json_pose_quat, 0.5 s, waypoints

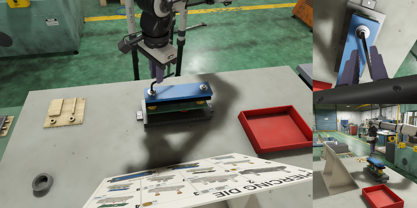R 758 -101 188, 0 1 -100, -87 -50 0, 18. Base. Camera 1161 -161 568, -61 9 -78, 15 99 -1
{"arm": {"position": [0.758, -0.101, 0.188], "rotation": [0.003, -0.866, 0.500, 0.002], "gripper": 0.018}, "base": [0.000, 0.000, 0.000]}

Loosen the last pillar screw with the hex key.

{"arm": {"position": [0.756, -0.099, 0.167], "rotation": [0.001, -0.860, 0.510, 0.002]}}
